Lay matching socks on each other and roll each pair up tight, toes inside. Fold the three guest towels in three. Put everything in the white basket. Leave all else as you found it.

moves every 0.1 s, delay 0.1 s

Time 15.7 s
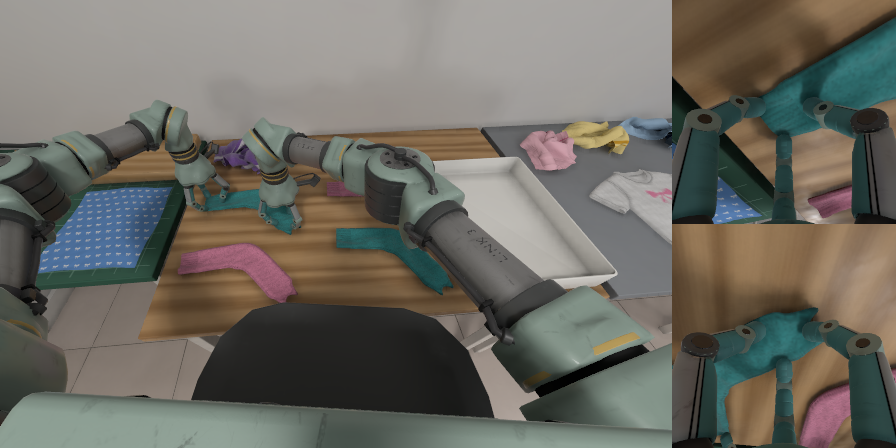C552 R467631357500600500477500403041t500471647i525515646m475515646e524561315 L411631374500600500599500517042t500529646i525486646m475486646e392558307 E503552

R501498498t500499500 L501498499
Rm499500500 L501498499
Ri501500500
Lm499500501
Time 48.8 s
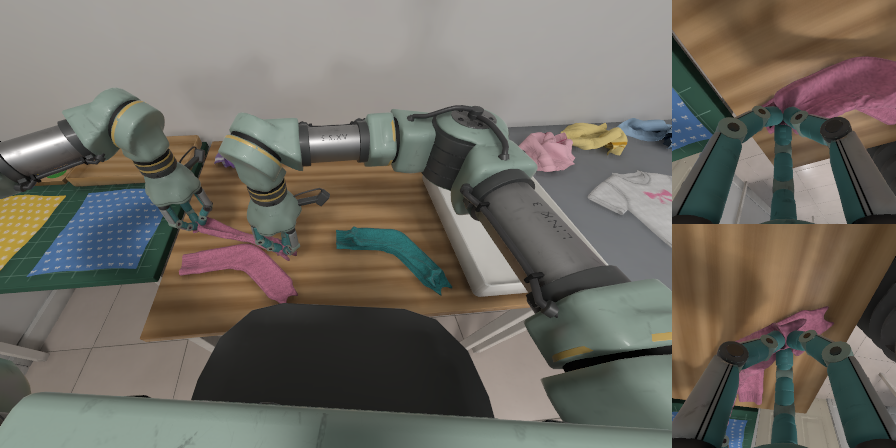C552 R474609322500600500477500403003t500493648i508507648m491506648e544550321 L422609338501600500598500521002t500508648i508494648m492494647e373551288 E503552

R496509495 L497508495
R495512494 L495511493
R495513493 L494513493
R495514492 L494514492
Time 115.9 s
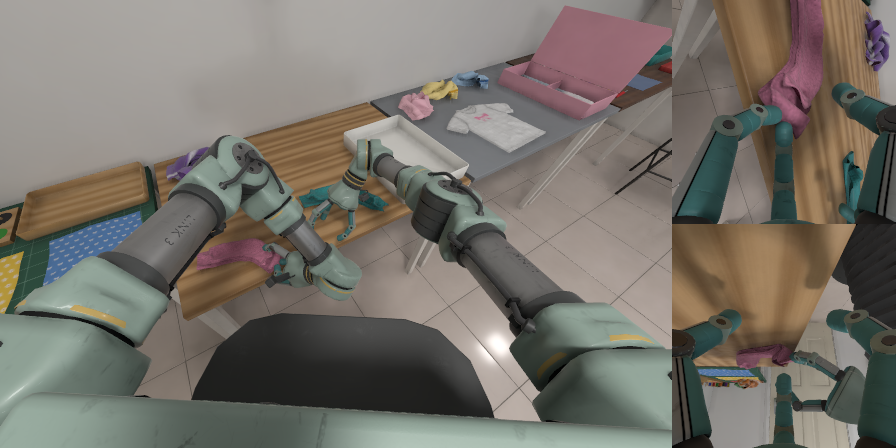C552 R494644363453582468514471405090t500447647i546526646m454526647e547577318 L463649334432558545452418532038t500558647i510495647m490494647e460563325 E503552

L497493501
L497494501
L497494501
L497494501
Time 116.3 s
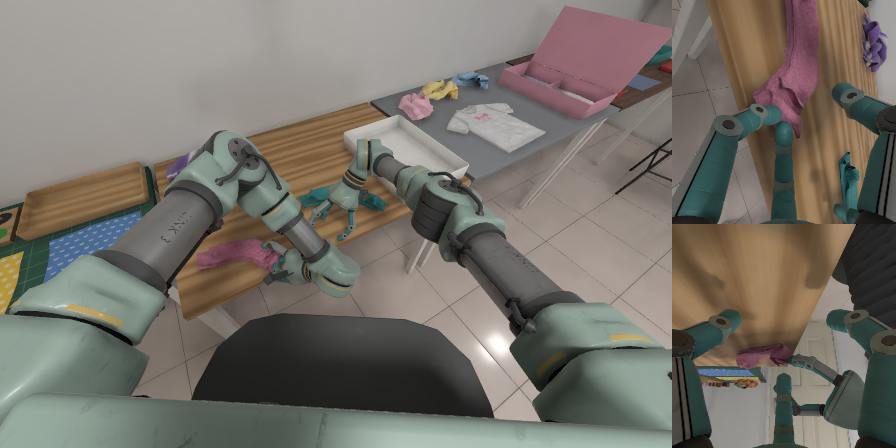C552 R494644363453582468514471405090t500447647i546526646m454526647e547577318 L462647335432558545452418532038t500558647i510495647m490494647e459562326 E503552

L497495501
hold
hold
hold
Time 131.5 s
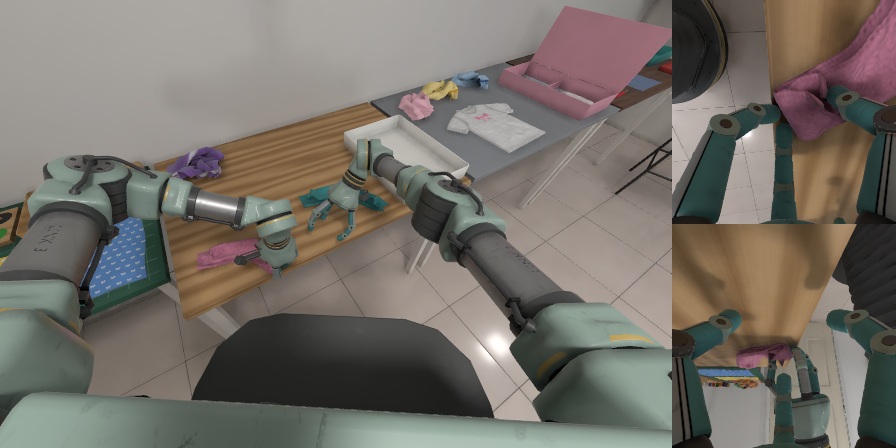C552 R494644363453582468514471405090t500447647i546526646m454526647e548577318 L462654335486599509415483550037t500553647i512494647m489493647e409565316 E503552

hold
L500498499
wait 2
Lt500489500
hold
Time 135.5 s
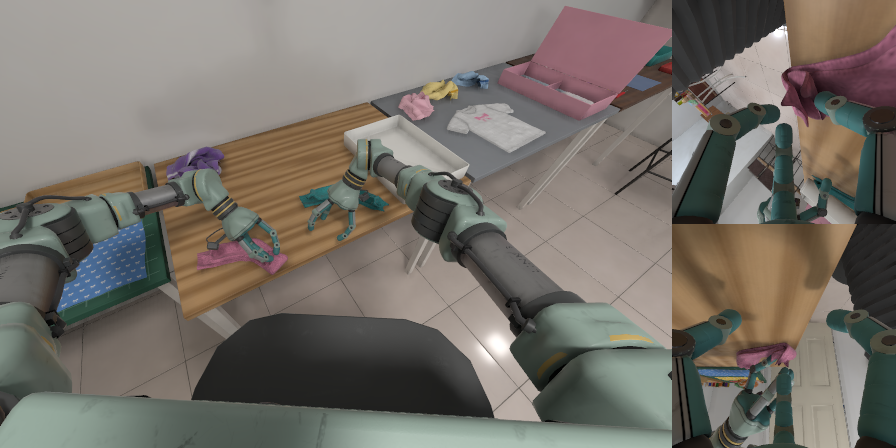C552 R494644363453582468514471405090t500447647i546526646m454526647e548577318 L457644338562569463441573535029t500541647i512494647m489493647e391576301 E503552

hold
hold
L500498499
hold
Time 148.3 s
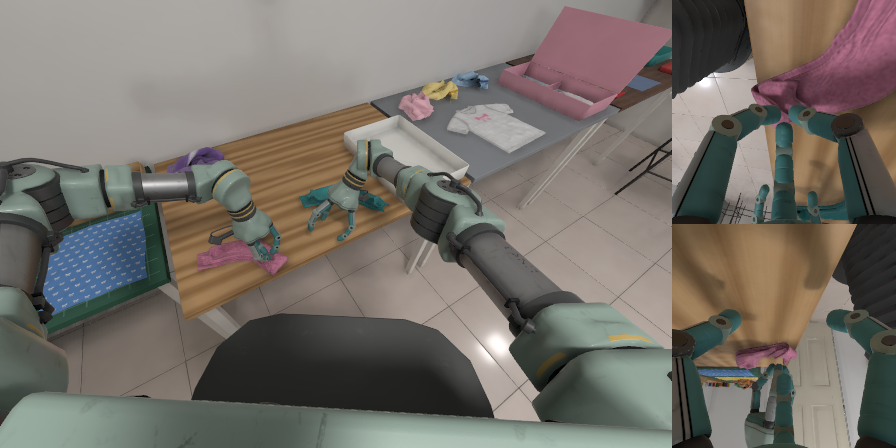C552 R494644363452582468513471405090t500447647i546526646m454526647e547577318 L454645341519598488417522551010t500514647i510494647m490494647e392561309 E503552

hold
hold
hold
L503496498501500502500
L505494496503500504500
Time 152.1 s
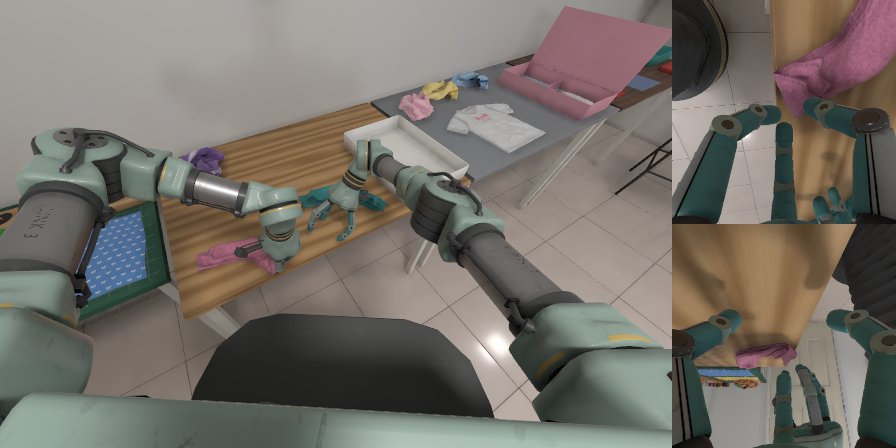C552 R494644363452582468513471405090t500447647i546526646m454526647e546577318 L465643335484598510416481551021t500531647i510494647m490494647e411555321 E503552

hold
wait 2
L501500499
L501501498
L502503498500500501500
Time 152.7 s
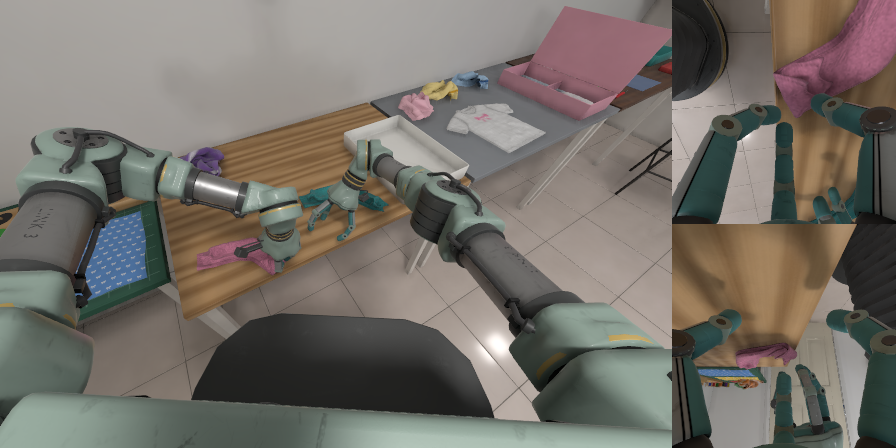C552 R494644363452582468513471405090t500447647i546526646m454526647e546577318 L465643335484598510416481551025t500537646i510494647m490494647e411555321 E503552

L502505497
L502507498
L502508498
L502508498
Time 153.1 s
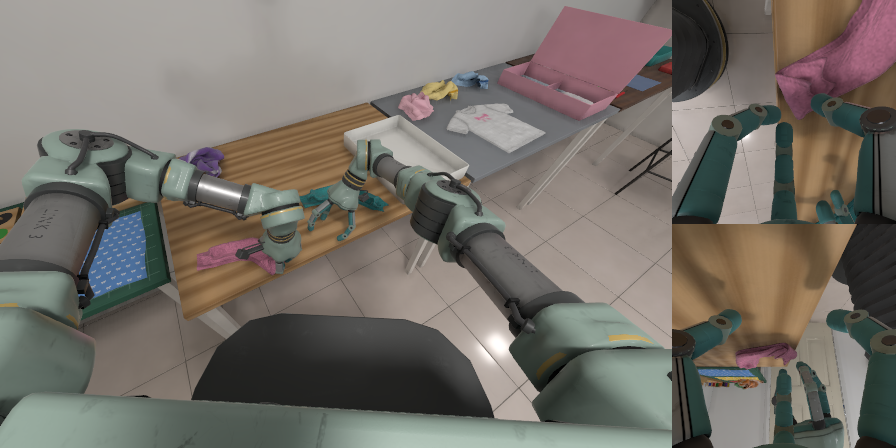C552 R494644363452582468513471405090t500447647i546526646m454526647e546577318 L465645335484598510416481551025t500537646i510494647m490494647e412557321 E503552

L501508498
L501508499
L500508499
L500508500
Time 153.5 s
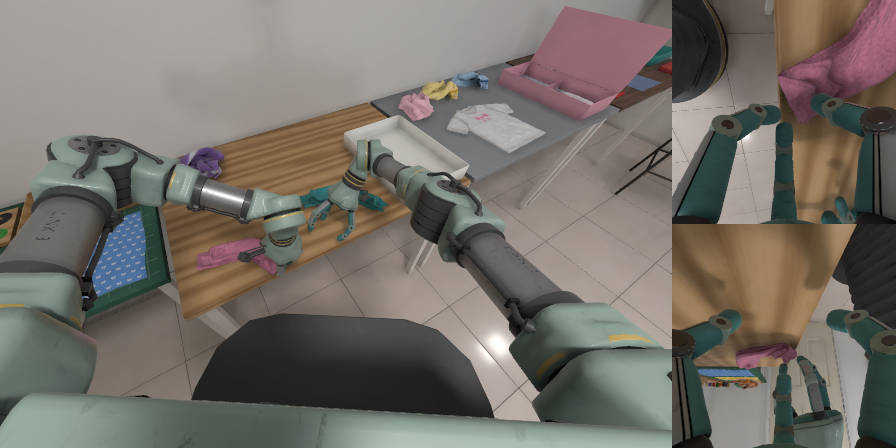C552 R494644363452582468513471405090t500447647i546526646m454526647e546577318 L465648334483598510416481551025t500537646i510494647m490494647e413559321 E503552

L499508500500500499500
L499508500
L499508500499500499500
L499508499
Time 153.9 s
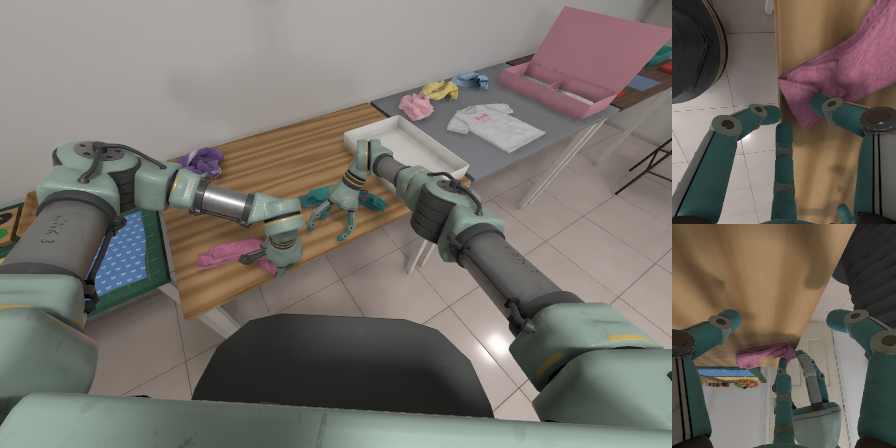C552 R494644363452582468513471405090t500447647i546526646m454526647e546577318 L465651335484598510416481551025t500537646i510494647m490494647e412561321 E503552

L500507499
L500506499
L501504499
hold
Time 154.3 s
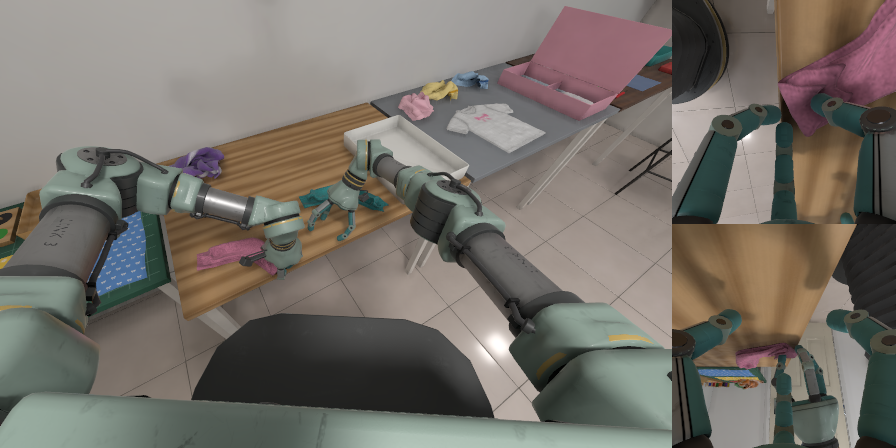C552 R494644363452582468513471405090t500447647i546526646m454526647e546577318 L465654335484598509416482551025t500537646i510494647m490494647e412563321 E503552

hold
hold
hold
L499499500501500500500t500492500i501500500
L498499500t500489500
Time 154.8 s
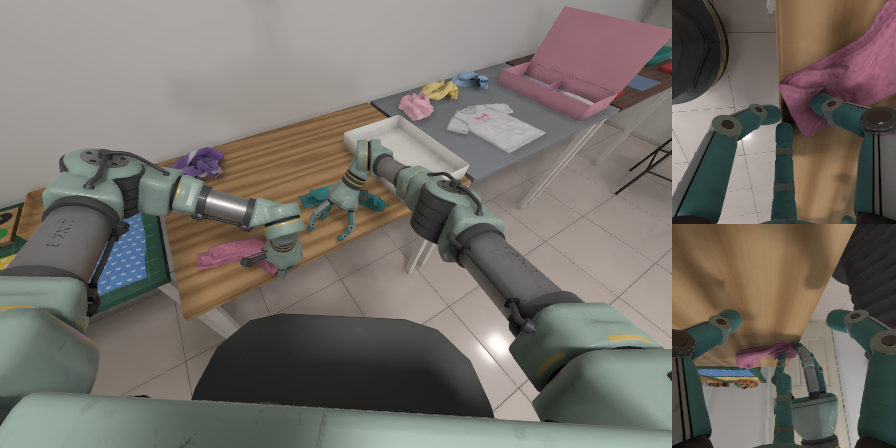C552 R494644363452582468513471405090t500447647i546526646m454526647e546577318 L465654335484598509416482551025t500537646i510494647m490494647e413564321 E503552

L497499501t500489500
L497499501501500501500t500489500m499500500
L497499502501500502500t500489500
L496499502502500502500t500488500
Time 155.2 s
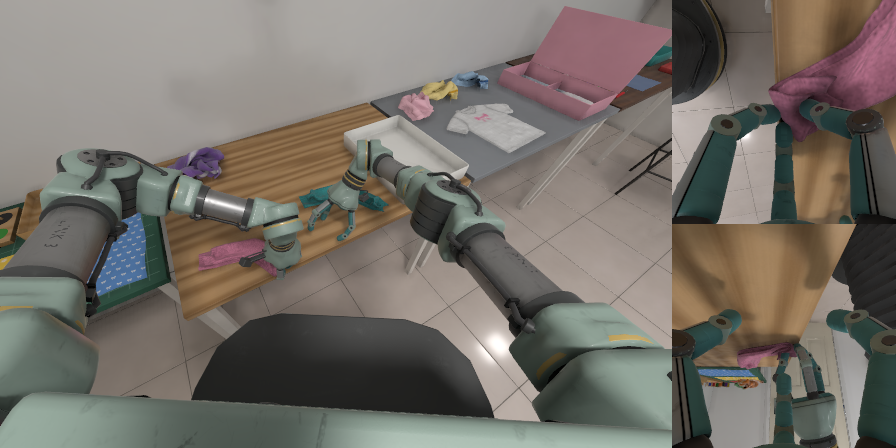C552 R494644363452582468513471405090t500447647i546526646m454526647e546577318 L464654335484598510416481551017t500524647i511494647m490494646e412563320 E503552

L497499501502500503500t500499499i496502498m504502498
L497499501t500495497i488507495m512507495e503496502
L497498501t500491495i482510491m518510491
L496497502499500499500t500489495i483510490m517510490
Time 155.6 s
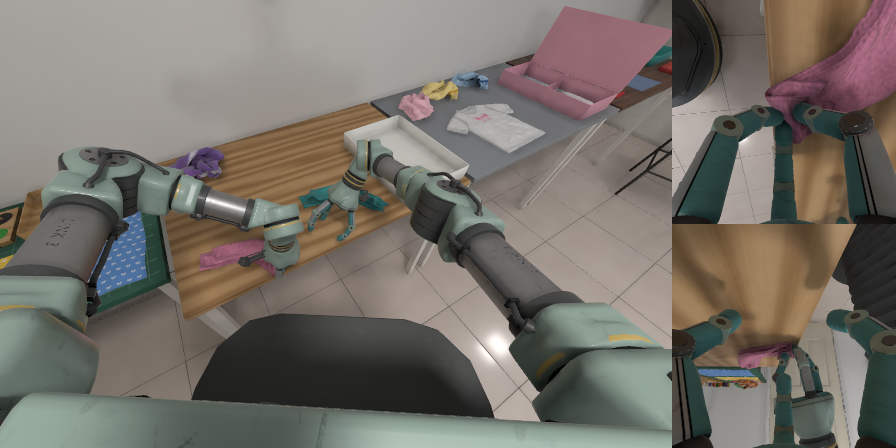C552 R494644363452582468513471405090t500447647i546526646m454526647e546577318 L463655336482598512417478551005t500518645i506497645m494497645e413563321 E503552

L496496502497500495500i486507491m514507491
L495496502495500491500t500491496i486507491
L494495502492500486500
L494495503490500483500
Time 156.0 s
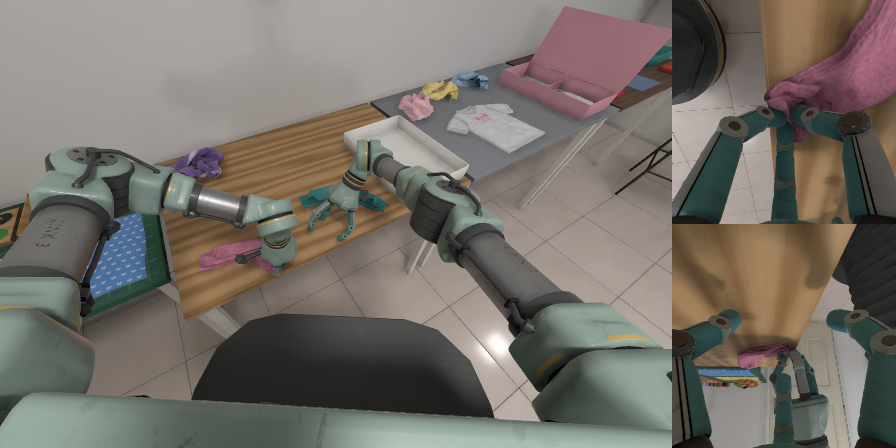C552 R494645363452582468513471405090t500447647i546526646m454526647e546577317 L461654337487599508416484552002t500515645i505499645m495499645e410562320 E503552

L493495503488500480500
L493495504487500479500
L493495504487500478500
L493495504487500478500m515507491
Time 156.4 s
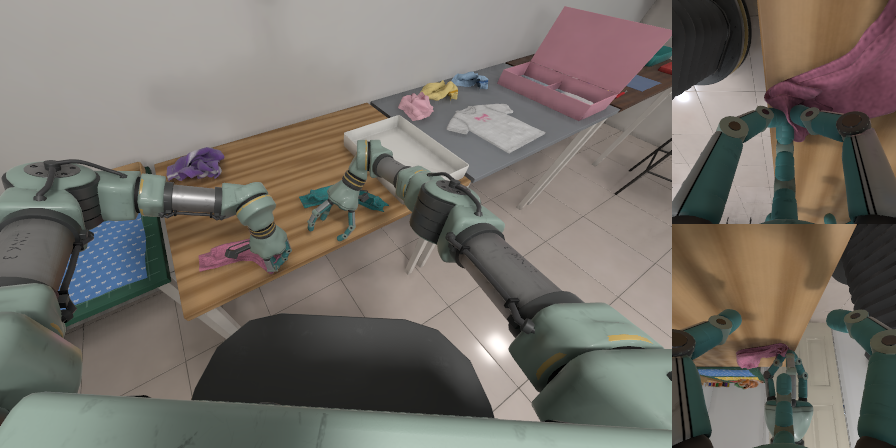C552 R494645363452582468513471405090t500447647i546526646m454526647e546577318 L460653338507600495415508552002t500515644i505498645m495498645e399564314 E503552

L494496503487500478500
L495496503487500478500
L496497502487500477500m514507491
L496497502487500477500t500492497i486506491
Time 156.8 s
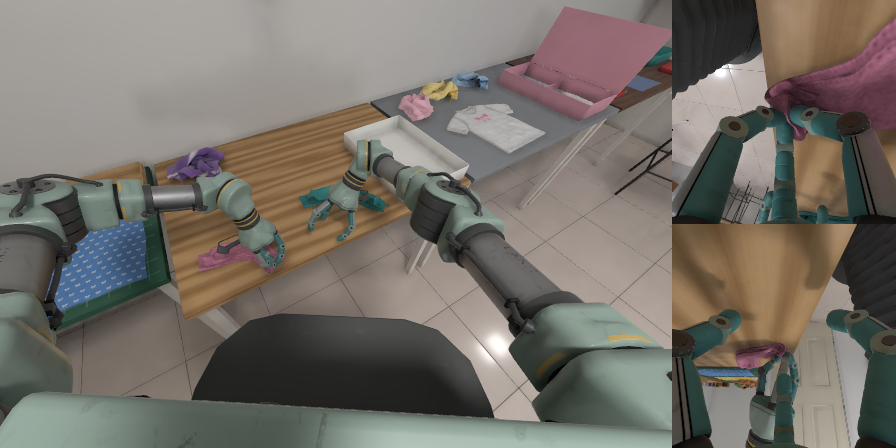C552 R494645363452582468513471405090t500447647i546526646m454526647e546577318 L458652339529594481420535549002t500515644i506498645m495498645e393567308 E503552

L496497502487500477500t500493497i487506492
L497497502487500478500m513506492
L497497501487500478500i488506493
L498497501488500479500t500495498m511506493
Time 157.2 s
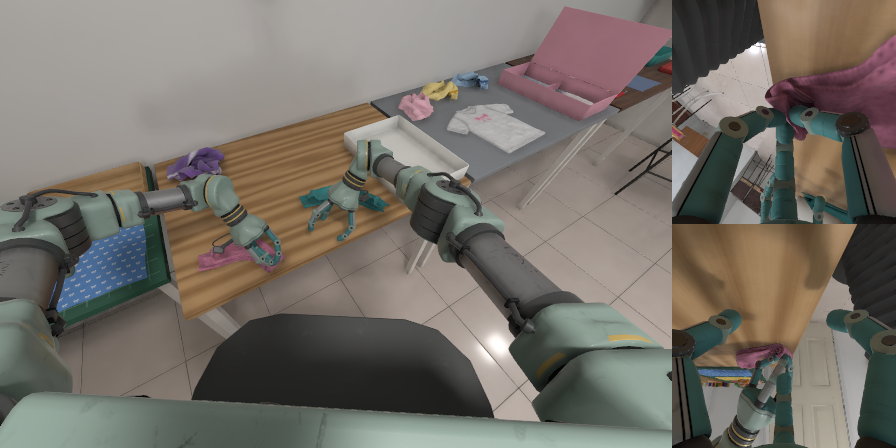C552 R494645363452582468513471405090t500447647i546526646m454526647e546577318 L457651339551580468431560542002t500515645i505498645m495498645e391573305 E503552

L498497501490500481500i489505494m511505494
L499497501491499484500t500496498i490505494m510505494
L499498500494499489500
Lt500497499i491504495m509504495
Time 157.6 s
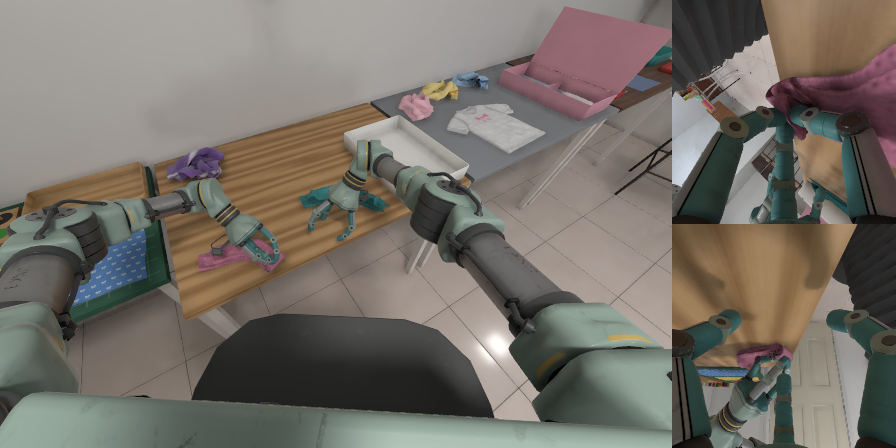C552 R494645363452582468513471405090t500447647i546526646m454526647e547577317 L457650340565565460445576534002t500515645i505498646m495498646e394579305 E503552

Li492503496m508504496
hold
Lt500498499i493503496m507503496
Lt500498500i494503497m506503497
Lt500499500i495502498m505502498
L501498499t500500501i496501498m504501498
L501496499500501500500i496500498m504501498
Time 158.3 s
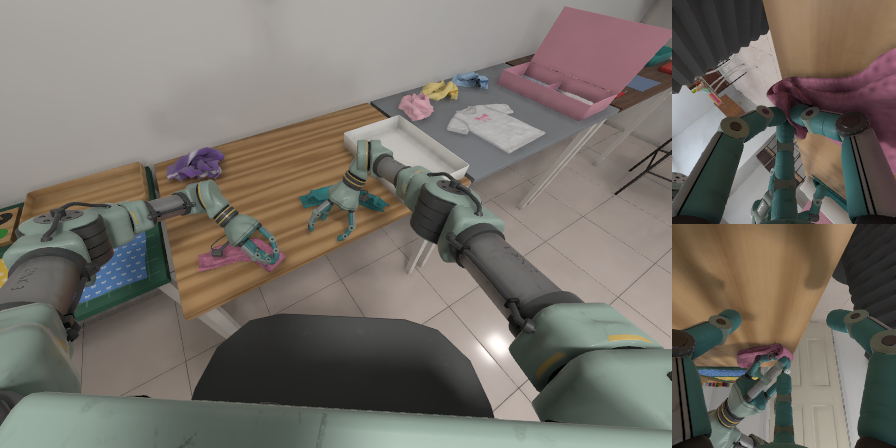C552 R494645363452582468513471405090t500447647i546526646m454526647e547577317 L457650340568561459447579532003t500516646i506498647m494498647e395580305 E503552

L500494499i497500499m503500499
L499492499499501499500
L498491500
L497490500499500498500
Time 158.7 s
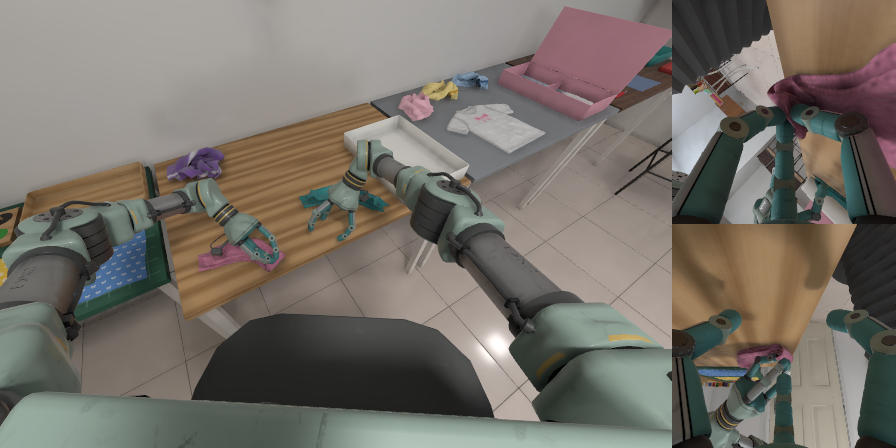C552 R494645363452582468513471405090t500447647i546526646m454526647e547577317 L457649340568561458448579532004t500516646i507497647m494497647e395580305 E503552

L497489501499500498500t500501500
L496488501499500497500
L496488501498500497500
L495489501498500497500i497500499
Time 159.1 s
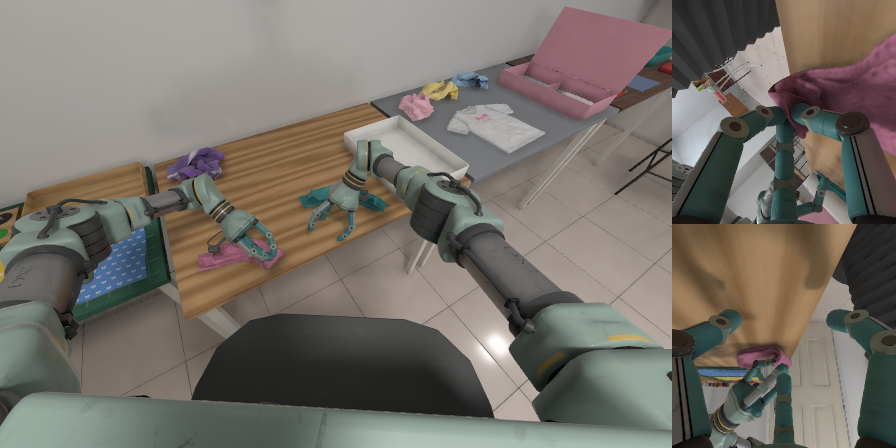C552 R494645363452582468513471405090t500447647i546526646m454526647e547577317 L455646341569559458450581531005t500517646i507497647m494497647e395579306 E503552

L495490502498500497500
L495490503
L494491503499500498500m503500499
L493492503499500498500
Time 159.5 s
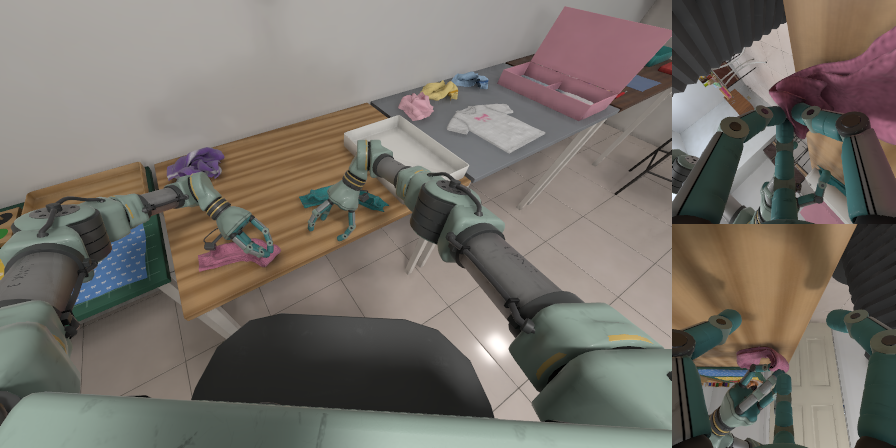C552 R494645363452582468513471405090t500447647i546526646m454526647e547577317 L454643342571556457452583529005t500517646i507497647m494497647e395578306 E503552

L493493503
L493494503
L494495503499500499500
L495496502
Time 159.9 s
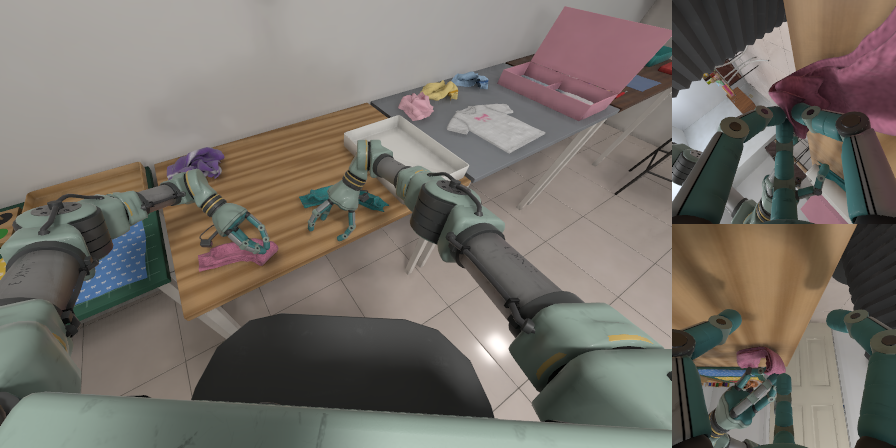C552 R494645363452582468513471405090t500447647i546526646m454526647e547577317 L451642343572554456454584528005t500517646i507497647m494497647e396578307 E503552

L497497501
hold
hold
hold
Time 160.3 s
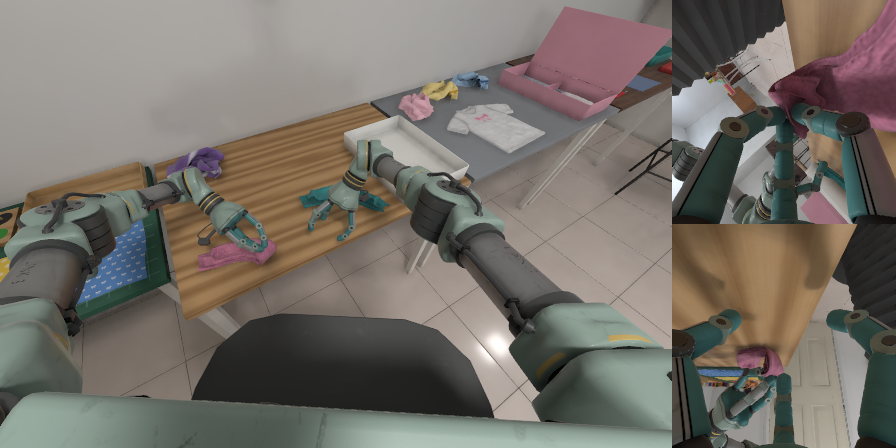C552 R494645363452582468513471405090t500447647i546526646m454526647e547577317 L450641344572553456455585528005t500517646i507497647m494497647e397577308 E503552

hold
hold
L501498498
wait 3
L500498498t500498499i496502498m504502498
L499499499t500494498i491504495m509505495
L497500500t500490496i485507491m515508491
L496501501t500488494i483509488m518509488
L495502502
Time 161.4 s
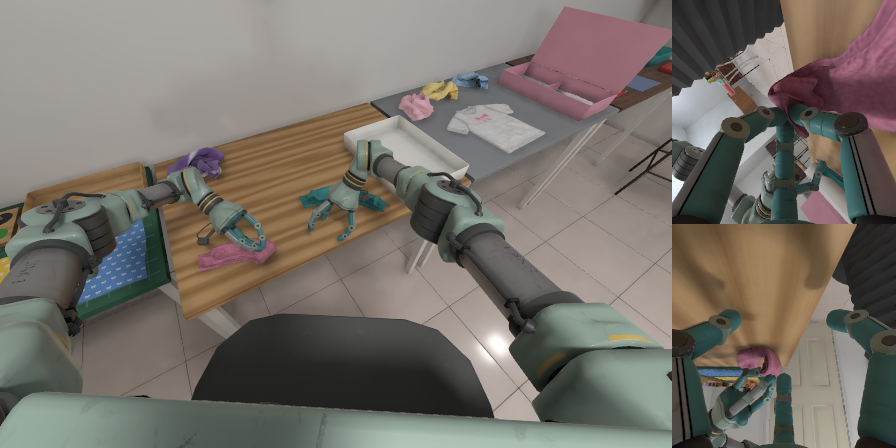C552 R494645363452582468513471405090t500447647i546526646m454526647e547577317 L449641345572553456454585528002t500515646i505498646m495498647e397577308 E503552

L494502502
L494503502t500489495i483509489
L495504502501500501500
L496506502
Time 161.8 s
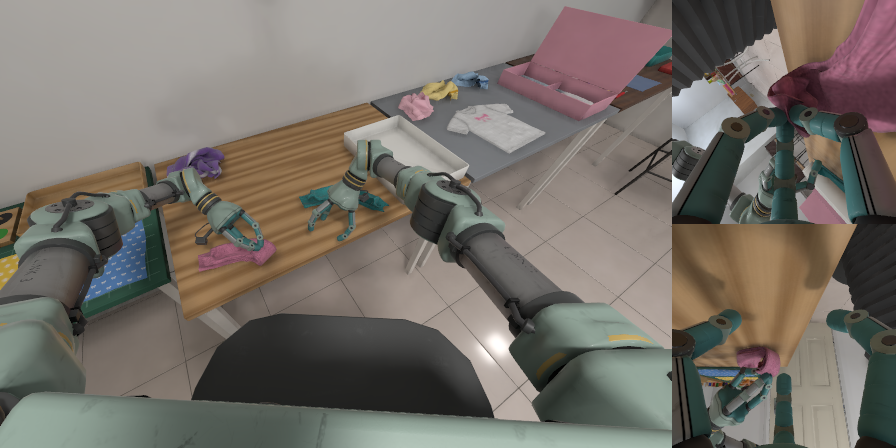C552 R494645363452582468513471405090t500447647i546526646m454526647e547577317 L447643346572553456454585528001t500515646i505498646m495498646e399578309 E503552

L496506501502500502500
L498507500502500503500
L500507498502500504500
L503507497502500504500
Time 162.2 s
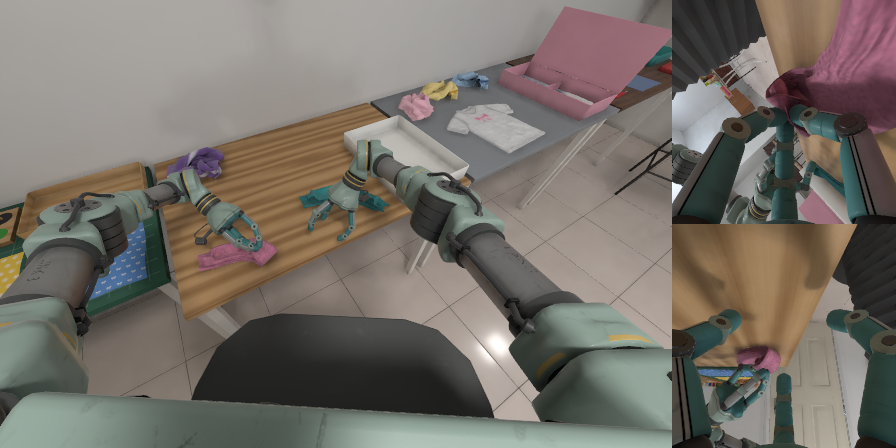C552 R494645363452582468513471405090t500447647i546526646m454526647e547577317 L445645347571556457453583529001t500515646i505498646m495498647e400579309 E503552

L505506496503500504500
L506504495503500504500
L507502495
L507500494502500503500
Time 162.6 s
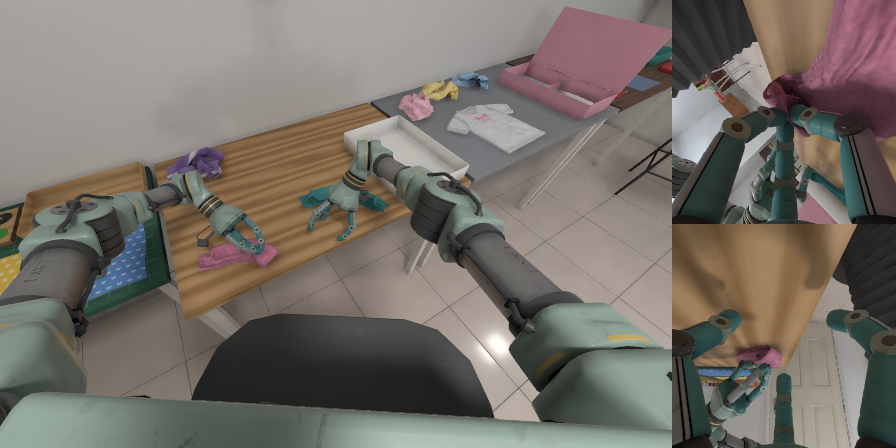C552 R494645363452582468513471405090t500447647i546526646m454526647e547577317 L446648346569559458449580531001t500515646i505498646m495499647e399579309 E503552

L506499495
hold
L503498497
hold
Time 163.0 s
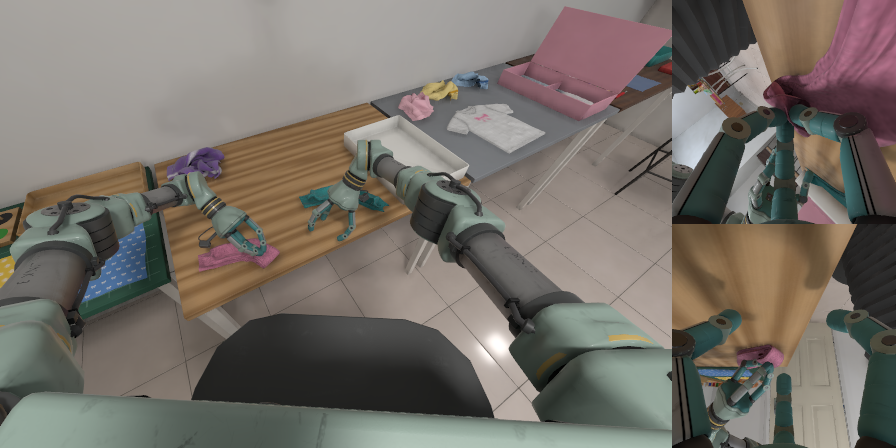C552 R494645363452582468513471405090t500447647i546526646m454526647e547577317 L448648345567561459448579532001t500515646i505498646m495499647e397579308 E503552

hold
hold
L502498497501500501500
L504498497
L505498496501500502500
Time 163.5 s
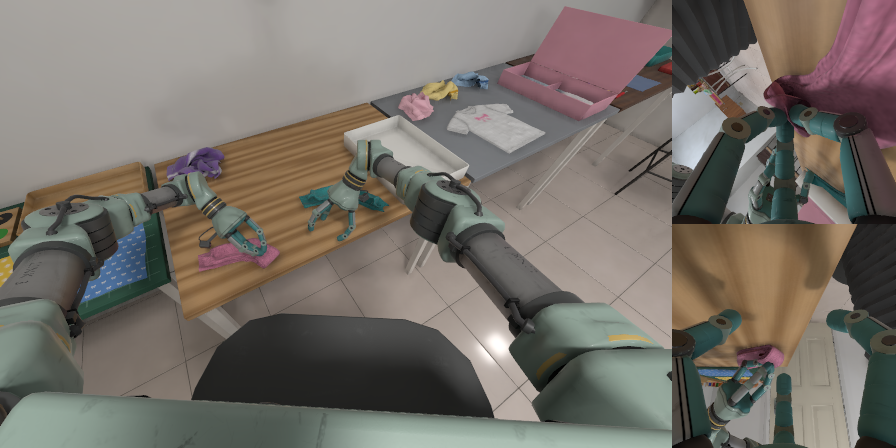C552 R494645363452582468513471405090t500447647i546526646m454526647e547577317 L448648345567562459448579532001t500515646i505498646m495499647e397579307 E503552

L506498496501500502500
L506498495501500503500
L506498496
L505498496
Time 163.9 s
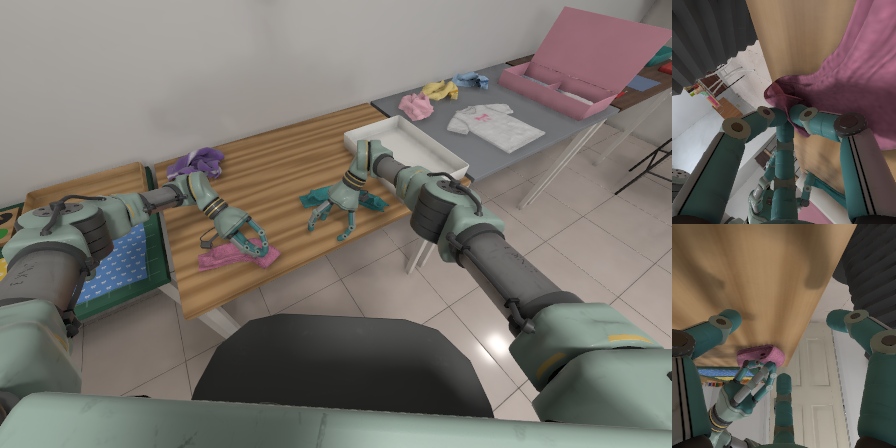C552 R494645363452582468513471405090t500447647i546526646m454526647e547577317 L449648344566564460446577533001t500515646i505498646m495499647e396578307 E503552

hold
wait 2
Lt500493496i486506491m514506491
Lt500506500i503497500m497497500
hold
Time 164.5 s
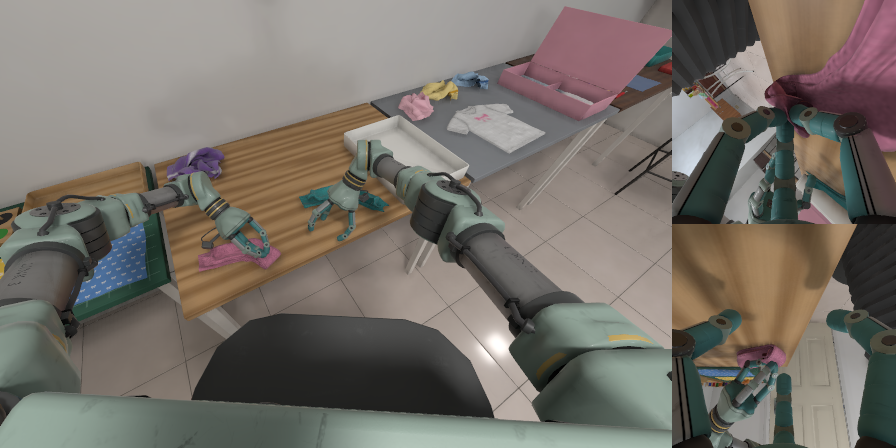C552 R494645363452582468513471405090t500447647i546526646m454526647e547577317 L450648344565564460445577533001t500515646i505498646m495499647e395578306 E503552

Lt500507500
Lt500508501i503497500m497497500
hold
hold
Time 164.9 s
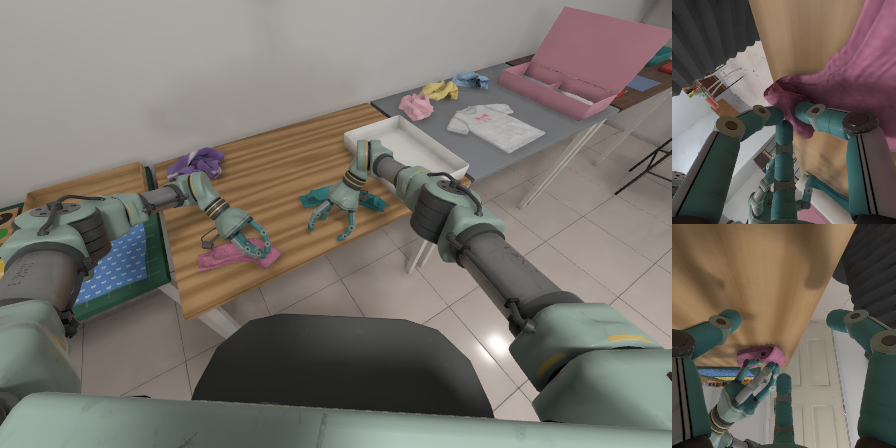C552 R494645363452582468513471405090t500447647i546526646m454526647e547577317 L450648344565564460445577533011t500522646i508496646m492496646e395578306 E503552

hold
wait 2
L501498499502500503500
L500498499504500506500
L500497500507500510500
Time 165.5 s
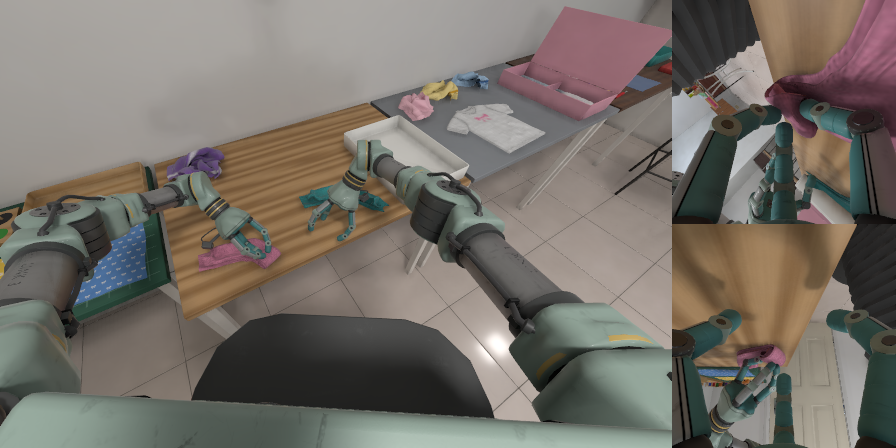C552 R494645363452582468513471405090t500447647i546526646m454526647e547577317 L450648344565564460445576534017t500526646i510494646m490494646e395578306 E503552

L500497500508500512500
L501497499510500515500
L501497499510500517500
L502497498511500519500
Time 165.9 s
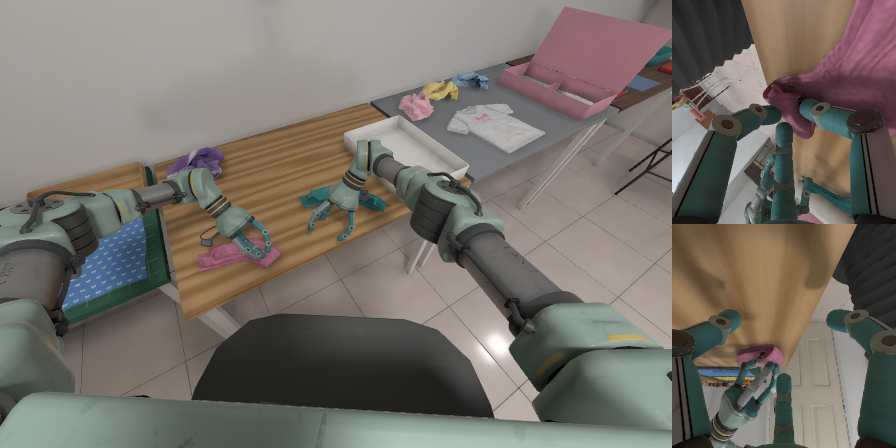C552 R494645363452582468513471405090t500447647i546526646m454526647e547577317 L450648344557574465437567539017t500526646i510494646m490494646e392574305 E503552

L503497498512500519500
L503497497512500519500
L503497498512500519500
L503498498511500519500e505482509
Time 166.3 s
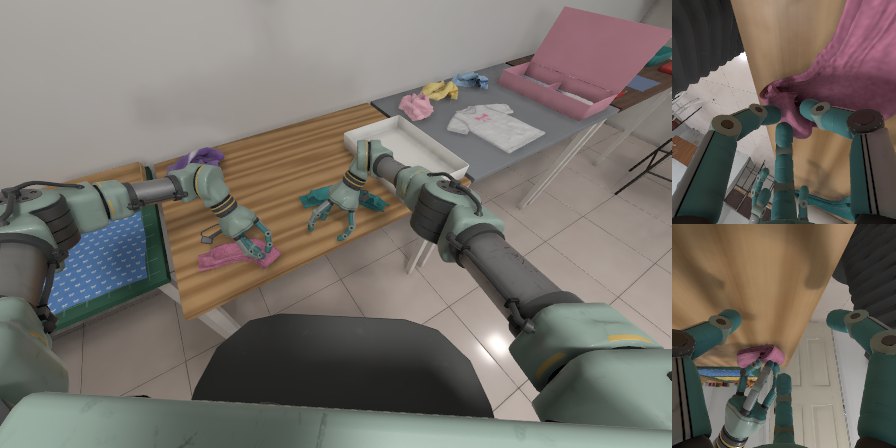C552 R494645363452582468513471405090t500447647i546526646m454526647e547577317 L449649344541588475425548546017t500526646i510494646m490494646e389568305 E503552

L503498498509500514500
hold
hold
hold
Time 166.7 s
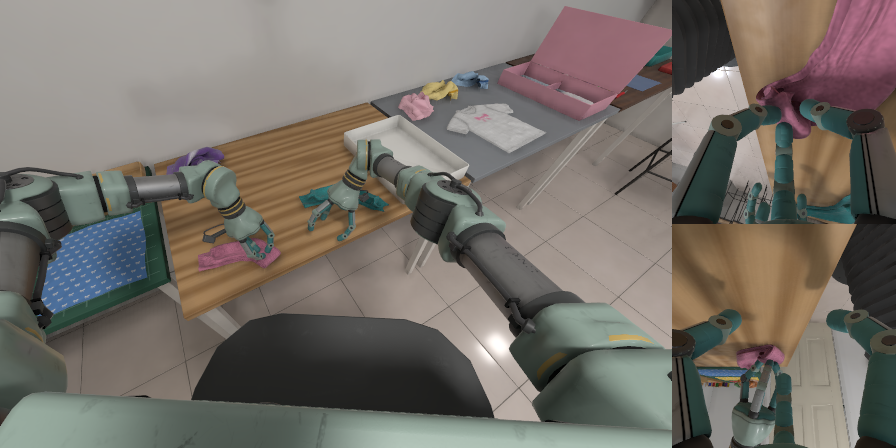C552 R494645363453582468514471405090t500447647i546526646m454526647e547577318 L450648343526595485418530549017t500526646i510494646m490494646e390563305 E503552

hold
hold
L501498499502500502500
L501498499503500505500
L501498499505500509500
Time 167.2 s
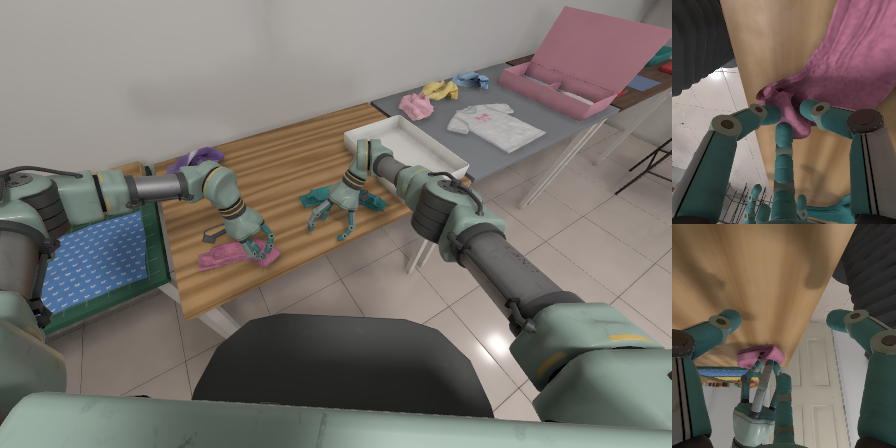C552 R494644363453582468514471405090t500447647i546526646m454526647e548577318 L450648343525596486418529549017t500526646i510494646m490494646e391563305 E503552

L501499499507500512500
L501500499508500515500
L501500499510500516500
L501501499510500517500
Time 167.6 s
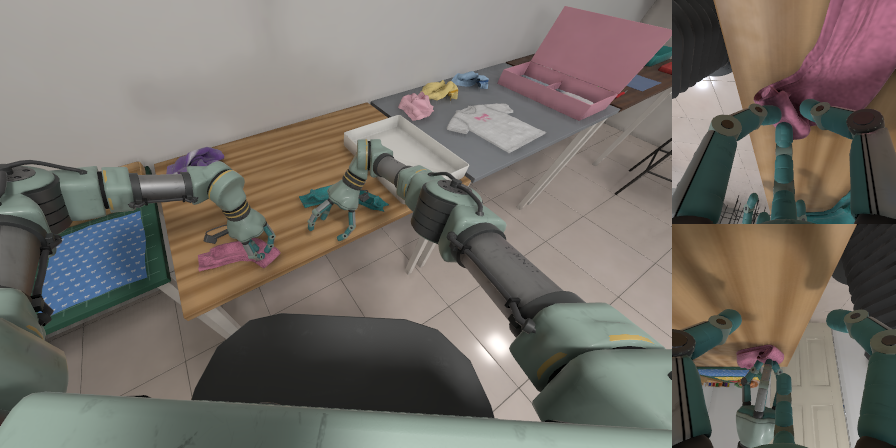C552 R494644363453582468514471405090t500447647i546526646m454526647e548577318 L449649343514599491415517550017t500526646i510494646m490494646e392561306 E503552

L501501499511500517500
L502501498511500518500
L502502498511500518500
L503502499511500517500
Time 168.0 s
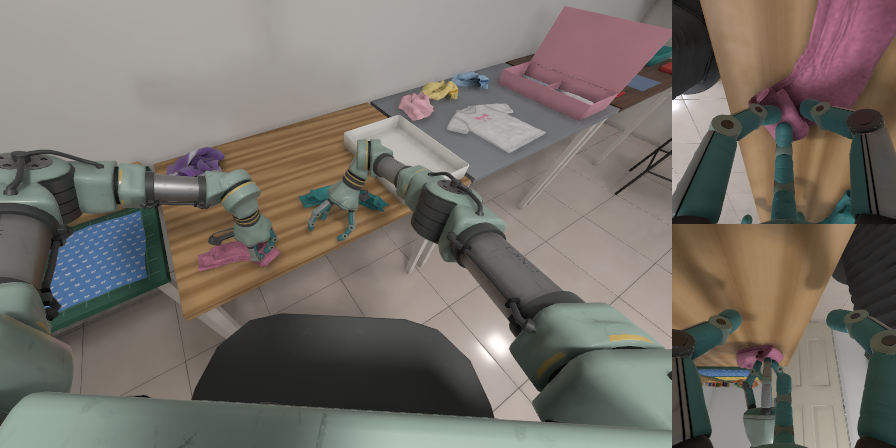C552 R494644363453582468514471405090t500447647i546526646m454526647e547577318 L449649343496600502414496551017t500526646i510494646m490494646e397559310 E503552

L502502499510500515500
L502502499508500513500
L501501499507500510500
L502500498504500507500
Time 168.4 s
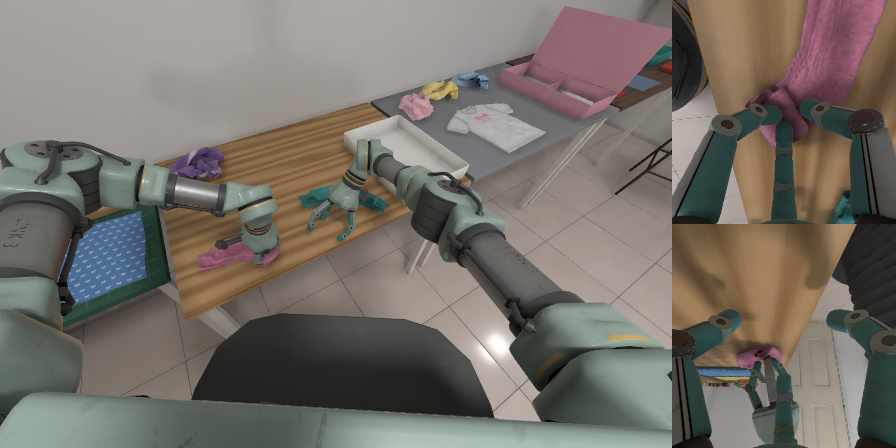C552 R494644363453582468514471405090t500447647i546526646m454526647e547577318 L449650344479597513417476549017t500526646i510494646m490494646e404558315 E503552

hold
L501499499
hold
hold
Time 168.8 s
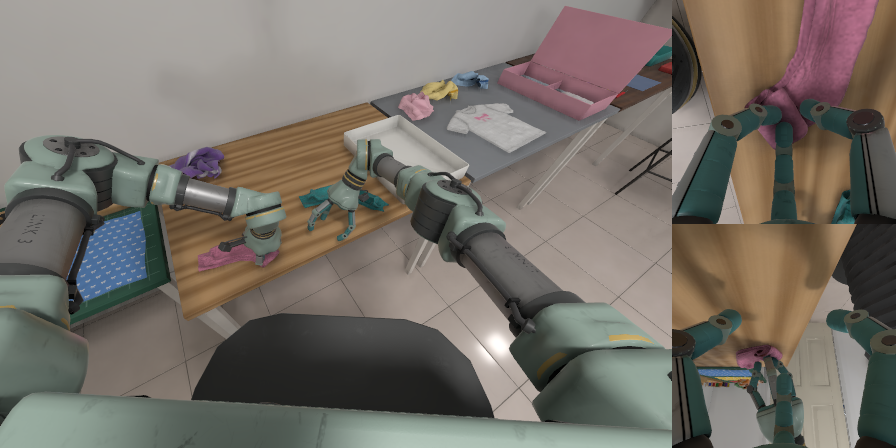C552 R494644363453582468514471405090t500447647i546526646m454526647e547577318 L449651344474595516418469549017t500526646i510494646m490494646e407557317 E503552

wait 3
L500500499
hold
hold
Lt500508500
Lt500511501
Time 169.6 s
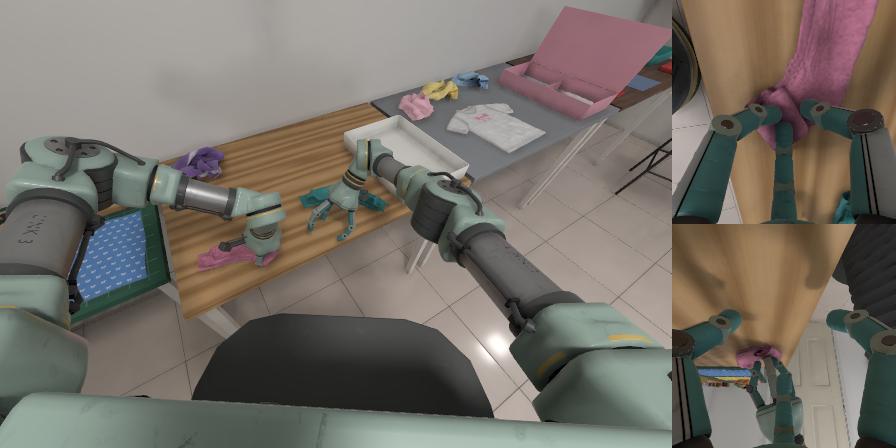C552 R494644363453582468514471405090t500447647i546526646m454526647e547577318 L449651344474595516418469549017t500526646i510494646m490494646e407558317 E503552

Lt500511501
Lt500512501
Lt500511500
Lt500510500
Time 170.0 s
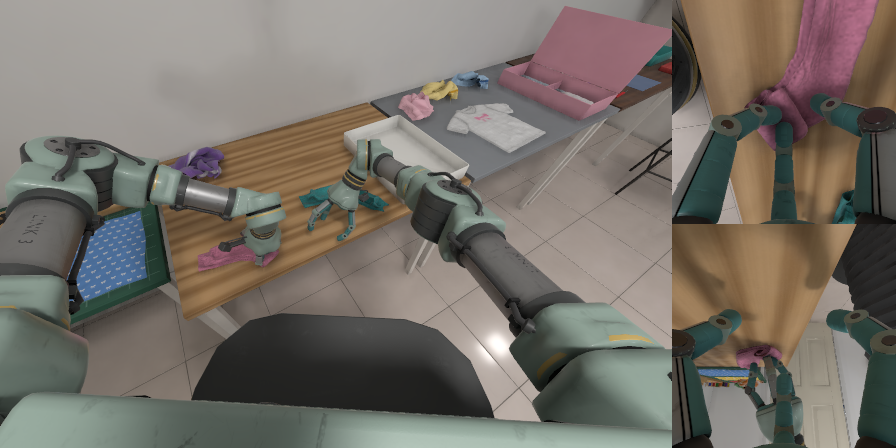C552 R494644363453582468514471405090t500447647i546526646m454526647e547577318 L449651344474595516418469549025t500538647i510494646m490494646e407558317 E503552

Lt500510499
Lt500509499
hold
hold
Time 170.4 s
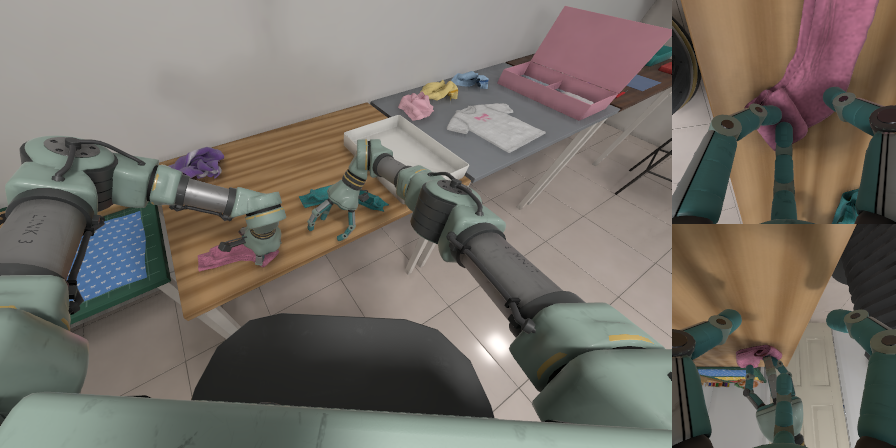C552 R494644363453582468514471405090t500447647i546526646m454526647e547577318 L449651344474595516418469549034t500551647i510494646m490494646e407558317 E503552

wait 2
L501496499501500501500
L501493499501500502500
L502489498502500504500
L503486498503500505500
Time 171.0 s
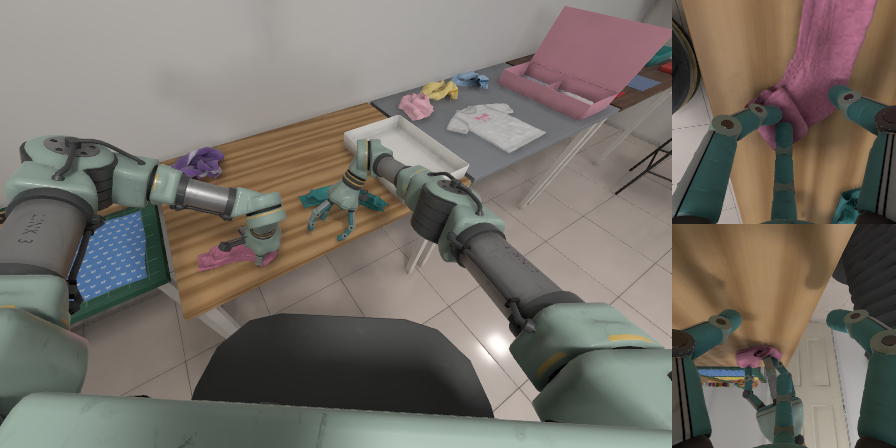C552 R494644363453582468514471405090t500447647i546526646m454526647e547577318 L448650344473595516418468548036t500554646i510494646m490494646e407557317 E503552

L505484496504500506500
L507483495505499508500
L509483493506499510500
L513485492507500511500
